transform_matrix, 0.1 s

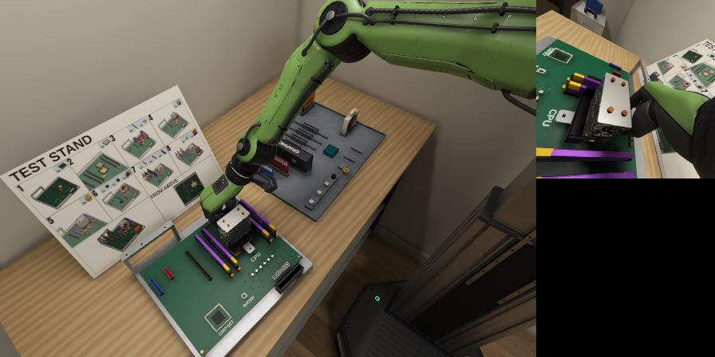R 282 -614 58, 2 0 -100, 90 -44 2, 0, tips 6 36 125, 25 55 126, 7 45 70, -10 42 62. Base. Camera 522 -263 730, -48 -40 -78, -63 77 0
matrix: 0.444 0.896 0.019 0.282 0.896 -0.444 -0.001 -0.614 0.008 0.017 -1.000 0.058; gripper: 0.000; thumb: 0.006 0.036 0.125; index: 0.025 0.055 0.126; middle: 0.007 0.045 0.070; ring: -0.010 0.042 0.062
base: 0.000 0.000 0.000

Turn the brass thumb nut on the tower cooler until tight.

matrix: 0.444 0.896 0.018 0.281 0.896 -0.444 0.000 -0.614 0.008 0.017 -1.000 0.057; thumb: 0.016 0.044 0.123; index: 0.021 0.047 0.122; middle: 0.007 0.045 0.069
